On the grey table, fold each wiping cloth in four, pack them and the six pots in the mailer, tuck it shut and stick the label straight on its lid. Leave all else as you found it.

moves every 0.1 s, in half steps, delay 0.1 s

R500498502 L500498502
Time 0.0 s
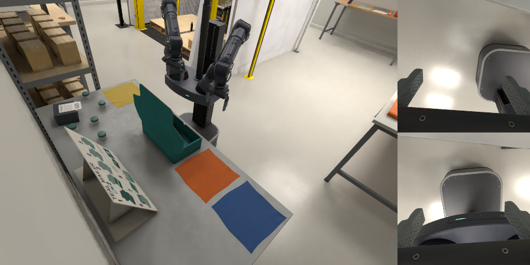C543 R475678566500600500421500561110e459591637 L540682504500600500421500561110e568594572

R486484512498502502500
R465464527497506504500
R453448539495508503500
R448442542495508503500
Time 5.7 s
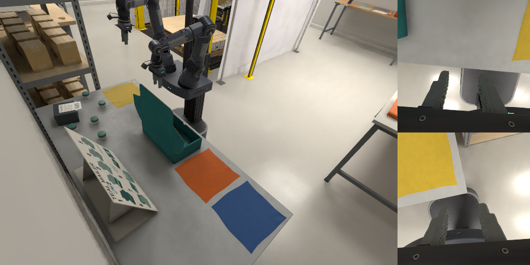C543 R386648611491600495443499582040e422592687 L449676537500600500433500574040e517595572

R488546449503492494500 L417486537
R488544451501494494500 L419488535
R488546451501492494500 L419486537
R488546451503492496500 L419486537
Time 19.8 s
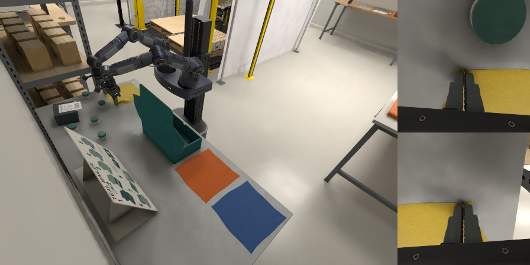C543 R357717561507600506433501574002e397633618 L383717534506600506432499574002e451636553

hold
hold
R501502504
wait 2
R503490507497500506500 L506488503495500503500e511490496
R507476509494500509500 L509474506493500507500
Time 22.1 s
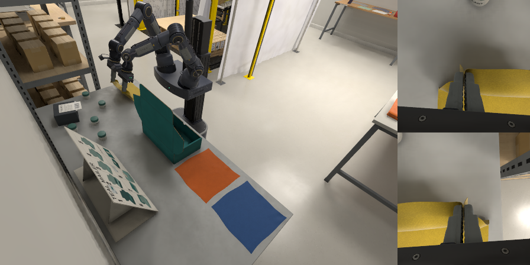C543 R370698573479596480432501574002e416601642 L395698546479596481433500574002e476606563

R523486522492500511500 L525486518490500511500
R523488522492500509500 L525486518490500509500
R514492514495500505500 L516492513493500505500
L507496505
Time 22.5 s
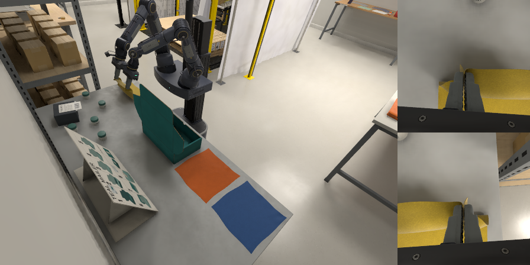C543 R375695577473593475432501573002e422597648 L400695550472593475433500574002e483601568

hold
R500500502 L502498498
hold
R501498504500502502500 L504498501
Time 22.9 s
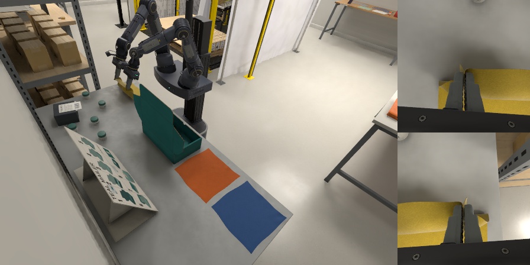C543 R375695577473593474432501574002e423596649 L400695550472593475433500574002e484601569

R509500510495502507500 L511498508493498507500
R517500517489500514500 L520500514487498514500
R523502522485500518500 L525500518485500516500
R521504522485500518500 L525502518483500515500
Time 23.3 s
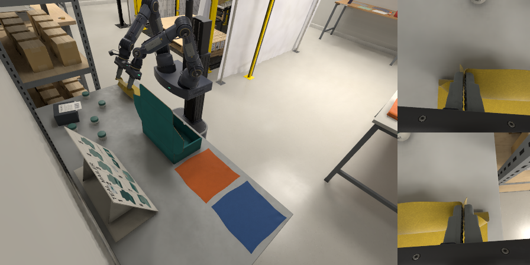C543 R377695579467589469432500574002e426595651 L402695552467589470432499574002e486599571

R519506521487500516500 L521504518483500515500
R519508521487500516500 L521508518485500516500
R519508519485502518500 L523508518485500518500
R519508519485502518500 L524508516485498516500
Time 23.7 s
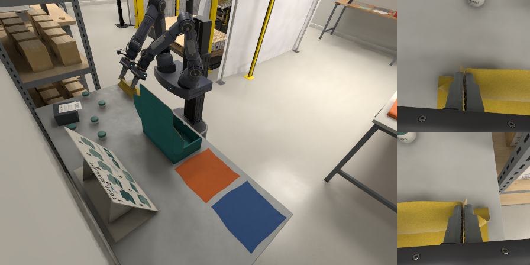C543 R381697583457581460432500573002e437594652 L406697556457581461433500574002e489595579

R519510519487500516500 L523510518486498514500
R519514519487500514500 L522514516486500514500
R517518519487502514500 L520516515486500514500
R517518519487502516500 L520518515487498514500
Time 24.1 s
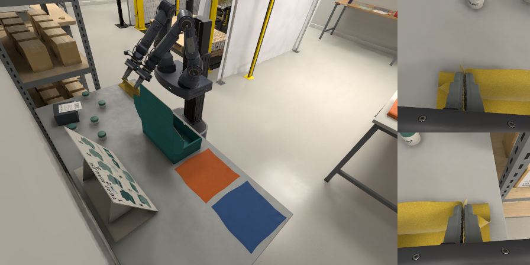C543 R385699587449572452432501573002e454597646 L411699559448572453433500574002e488594584

R515520519489502516500 L519520517487498514500
R515522517487500514500 L518522515485500516500
R513524516487500514500 L516524513487500514500
R511526516490500512500e553562450 L514524513490500512500
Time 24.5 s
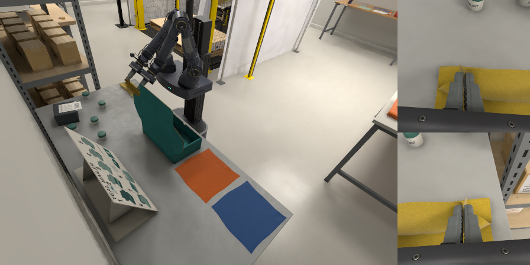C543 R389704590442561446432501573002e470607636 L414704562442561447433500574002e481596584

R510526514492502511500e544562455 L512524512490500511500
R508526512492502511500e540564458 L511526510490500511500e435534491
R505518509e525544472 L507518505e460526487
L506506503e485512493
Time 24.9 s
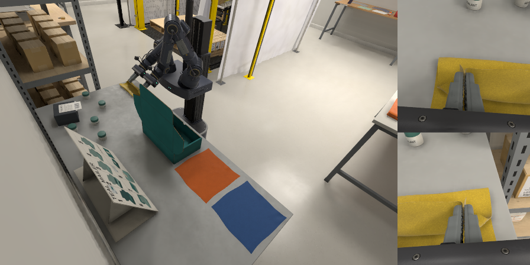C543 R391709592438553443432500574002e480619627 L416709564437554443433500574002e469601584

Le496502499
hold
hold
R496490499 L499488496
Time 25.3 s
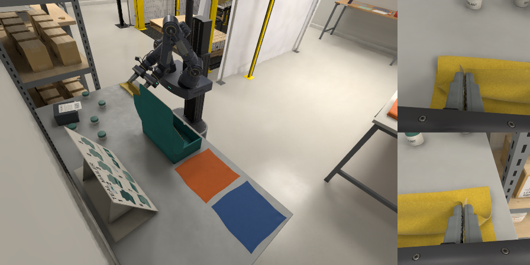C543 R391709592438553443432500574002e481622625 L416709565437553443433499574002e467603583

R492480497 L495478493
R491478494 L493478493
R489486494 L491484490
R486494489 L488492488
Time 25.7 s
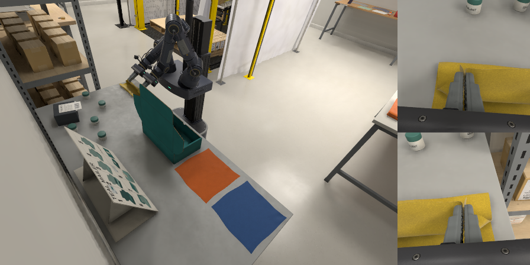C543 R390706591438553443432500574002e480618628 L415706563437553443433500574002e470601582

R484500487 L486500486
R484506489 L488506486
R487512492 L489508490
R492516497 L495514493
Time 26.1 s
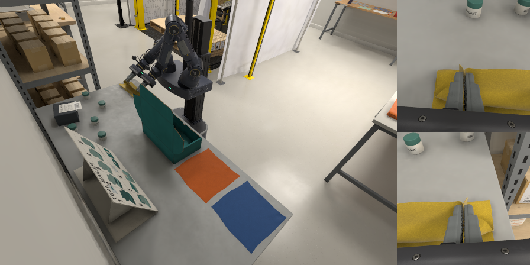C543 R387707588438553443432500574002e477618626 L412707560437553443433500574002e471601581

R496518499 L498518498
R498512502 L500512500
hold
hold
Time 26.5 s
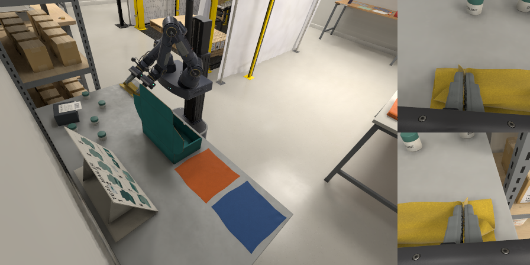C543 R386709587438553443432500574002e476621622 L411709560437553443433500574002e467603580

R492490497 L495488493
R486478489 L488478488
R482472487 L483472483
R482472487 L485472483
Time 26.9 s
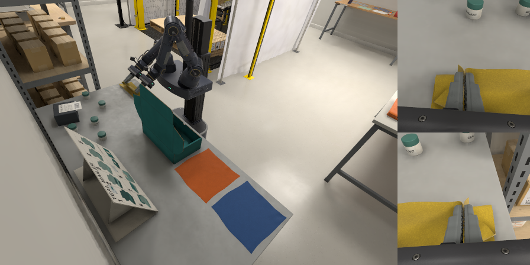C543 R384707586438553443432500574002e474619623 L409707558437553443433499574002e469602579

R480472486 L483470483
R480474486 L485472483
R480474486 L483472483e521490510
R480474486 L483472483e519490509
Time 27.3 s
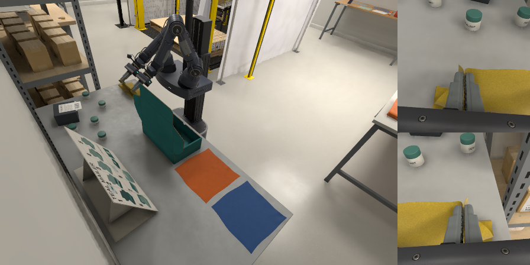C543 R380701582438553443432500574002e470613626 L406701555437553443433499574002e475600579

R480474486 L483472483
R480472485 L483474483
R480474485 L483474481
R482476487 L485474483
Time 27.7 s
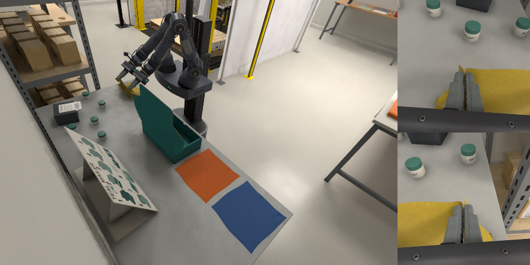C543 R376696579438553443432500574002e466609629 L402696551437553443433500574002e478598580

R487484492 L490482488
hold
hold
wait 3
R507508507 L509508506
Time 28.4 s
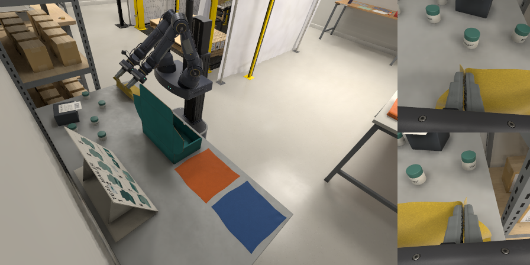C543 R374693577438553443432500574002e463607630 L399694549437553444433499574002e480597580

R514518514 L514516511
R515524517e523524482 L518522513
R515522517e523524482 L518522515
R515524517e519522483 L518522515
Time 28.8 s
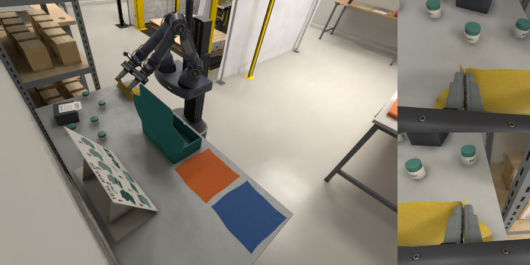C543 R376697579438553443432500574002e465610629 L402697551437553443433499574002e478598580

R515524517 L518522513
R515524517 L518522513
R515522517500500502500 L518522513498498500500
R515522517498500502500 L518522515498498502500
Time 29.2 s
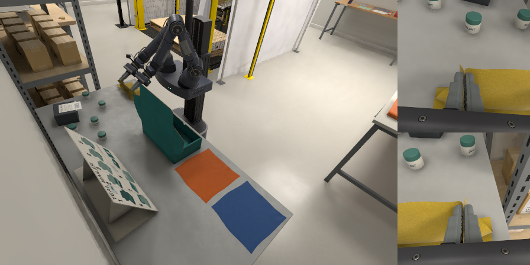C543 R380702582438553443432500574002e469614626 L405702554437553443433500574002e475600579

R515524517 L518522515498500502500
R515522517498502502500 L518522515498500502500
R515522517497502504500 L516522513498500502500
R515522517 L518522513498498502500
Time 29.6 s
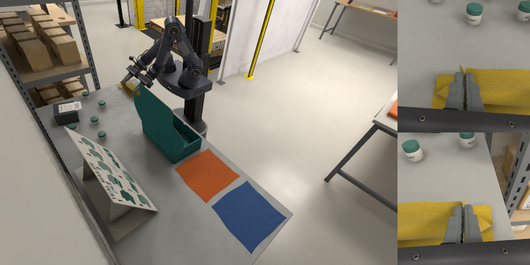C543 R383706585437551442433500574002e473619623 L408707557436552443433500574002e470602579

R513522516500500502500 L516520513498498502500e474522485
R508514512 L511512510498500502500e485516483
hold
R501500504
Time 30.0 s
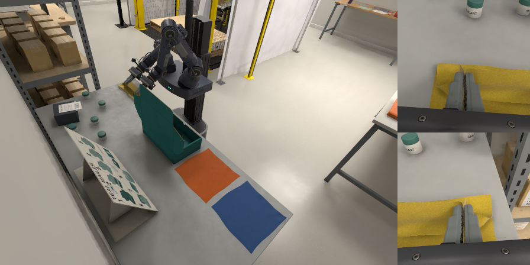C543 R385710587436550441432500574002e477624620 L410710559436550442433500574002e465606577

hold
R501500504500500500540 L504500501500498500540
R503500507500500500540 L506500503500498500540
R507500509500502500540 L507498505500500500540
R507500509500502502540 L509498508498500500540
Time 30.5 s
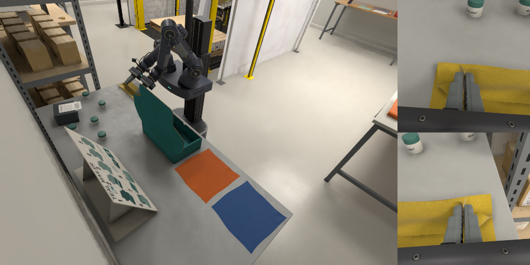C543 R386710587436550441432500574002e477624620 L411710560436550442433499574004e465606577

R509500508500500502540 L509498510498500500534
R509500508 L509500510
R509498508 L507498507
L505498507
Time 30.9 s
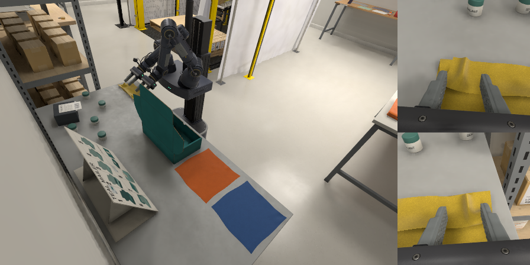C543 R387710589436550442433500574045e479625621 L413710561436550441433500574045e465606578

hold
hold
R502500502
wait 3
R503486505508500489500 L504488503508500489500
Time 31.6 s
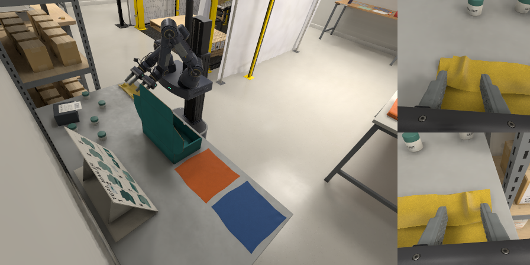C543 R388710589436550442433500574045e480625621 L413710561436550441433500574045e464606578

R507474507517500481500 L507476505517500481500
R509468510520500477500 L509468510522500477500
R509476510522500477500 L511474510520500477500
R507480507522500477500 L509478508520500477500
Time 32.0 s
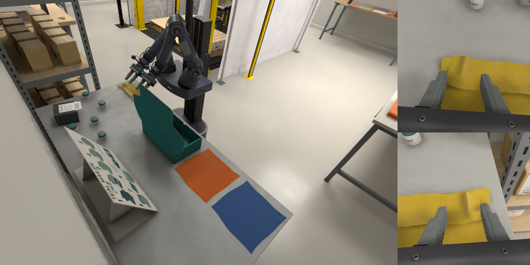C543 R389706590442562447433500574045e471610632 L414706562442562447433500574045e477599578

R507484507520500477500 L507484507522500477500
R507484507520500475500 L507484507522500475500
R507486507522500475500 L507486507522500475500
R507486507522500477500 L507488509520500477500
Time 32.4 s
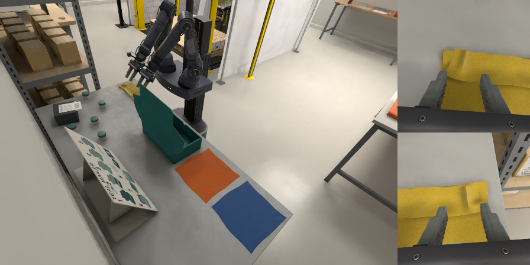C543 R390703591454578457432500574045e453595648 L416702563454578458432500574045e490594580

R507488507520500479500 L507488507520500477500
R507488507520502477500 L509490508520500475500
R507490507520502477500 L509492508522500475500
R507492507520500477500 L509494508522500477500
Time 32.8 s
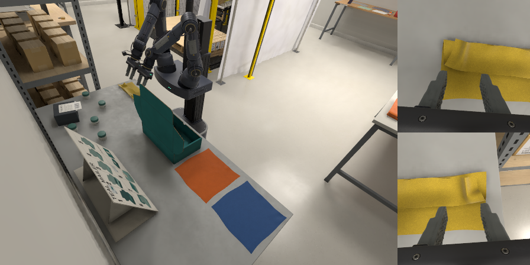C543 R391700593468590471433500574045e437592658 L417700565468590470432500574045e494595576

R507494507522500477500 L509494508522500477500
R509496508522500477500 L509496510520500477500
R509496508520500477500 L507498507520500477500
R505498505513500484500 L505498505513502486500
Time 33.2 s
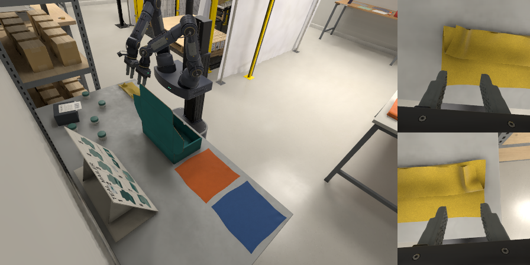C543 R392699594483597485433499574045e428592658 L418699566483597485432500573045e492597571

hold
hold
hold
R478510484508500491485 L477508480508500489485
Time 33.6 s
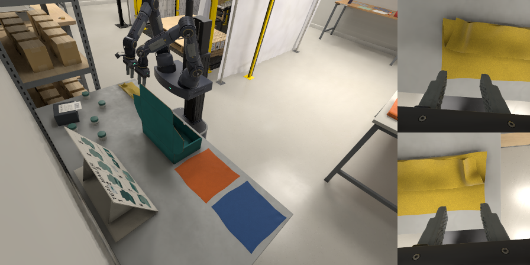C543 R393699594490599491433500574045e426593656 L419699566489599491433500574045e491598570

R455520468517500481500 L454518462517500481500
R447528463522500475500 L447526455522498475500
R459524469520500475500 L458524462520500477500
R469522477518500479500 L468522472517500481500
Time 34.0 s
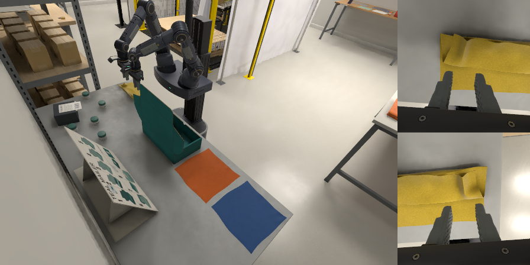C543 R386702589501600501433500574030e418599644 L411702560501600501432500574030e479605563

R477524482513500484500 L475524478515500484500
R484526485507500493500 L481524483510500491500
R486524487502500498500 L484526485503500496500
R493522493 L491524492
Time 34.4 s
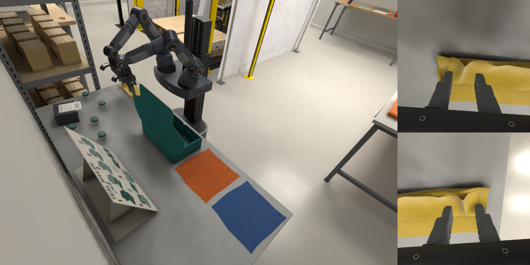C543 R380708584513598512433500574030e410609633 L405707555513598512433500574030e468615558

R498522500 L496524497
R502522502 L500522500
R500518502 L502520502
R500510500 L502512502
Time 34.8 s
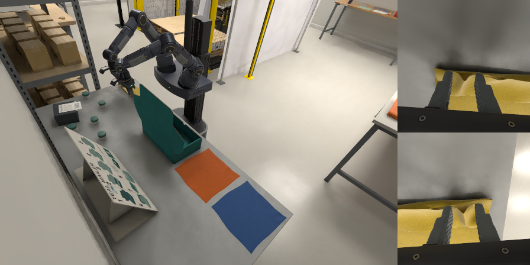C543 R379713583513598512433500574030e409611630 L404713553513598512433500574030e465618557

hold
hold
R502500502
R502500502500500500470 L500498500500500500490
L500498500500500500490
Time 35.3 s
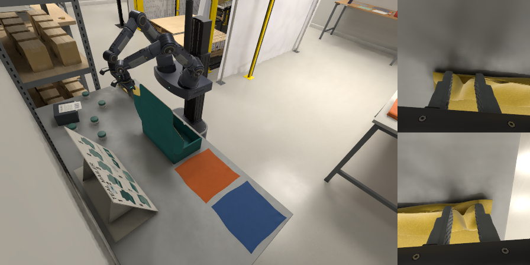C543 R379714583513599512433500574030e409612630 L404714553513598512433500574030e465619556

L502498502500500500490
hold
hold
L500498500500500500490
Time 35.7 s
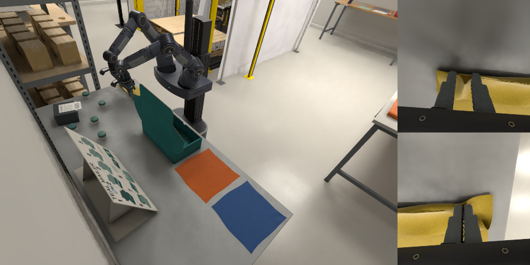C543 R379714583513598512433500574002e408612630 L404714553513598512433500574020e465619556

L500498500500500500490
L502500502500500500495
L502500502500500500495
hold
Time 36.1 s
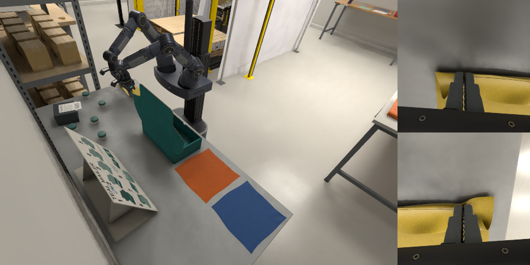C543 R379714583513598511433500574002e408612630 L404714554513598512433500574002e464619556

hold
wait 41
R503488505495500507500 L506490503493500507500
R507480507490500512500 L509480508488500512500
R511474510487500516500 L512474510485500516500
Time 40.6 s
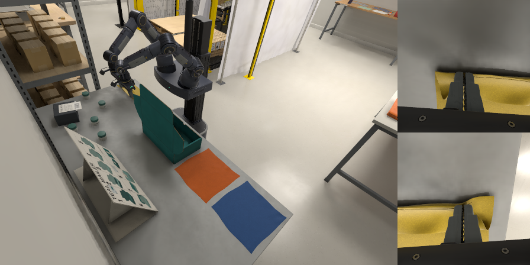C543 R379714583512599510433500574002e409611631 L404714554511599511433500574002e466617557

R511478510487500516500 L511478510486500514500
R511482510487500516500 L511482510486500514500
R511484510485500516500 L512484512487500514500
R512486510485500516500 L514486514487500516500
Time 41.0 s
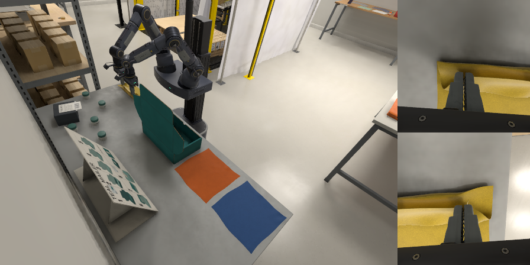C543 R381709585500600500433500574002e415604638 L406709556501600500433500574002e472610561

R514486513485500516500 L515488517485500516500
R514488513485500516500 L516488515485500516500
R514490514485500516500 L516490515487500516500
R516492515487500518500 L518492515487500516500
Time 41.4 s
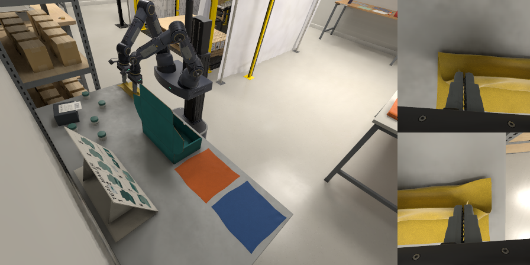C543 R384707587489599489433501574002e421598645 L409707559489599490433500574002e479603566

R516492515487500518500 L520492515486500514500
R516494513485500516500 L518494515486500514500
R516500515485500516500 L516498515485500516500
R516504515485500518500 L516502515483500517500
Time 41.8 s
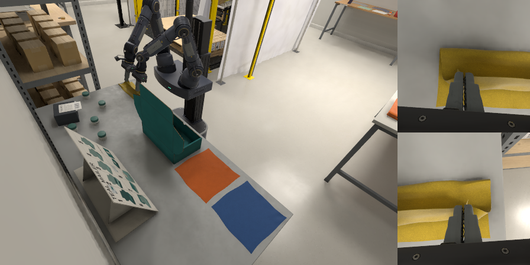C543 R387706590477595479433500574002e428595650 L412706562478596480433500574002e485599572

R514506514485500518500 L516504515483500517500
R514510513485500516500 L516508515485500518500
R514512513485500516500 L516512513485500518500
R514512513485500518500 L516512513485498518500
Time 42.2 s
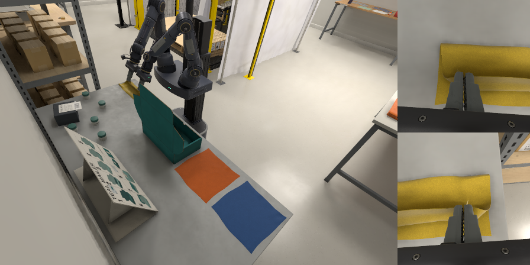C543 R390707592466589469433500574002e438594650 L415707564467589470433500574002e486595581

R514512514485500518500 L514512513485498516500e480496547
R514512513487500516500 L514512513485500516500
R512514510487500514500 L514514513485500516500
R512514512487500514500 L512514512485500516500
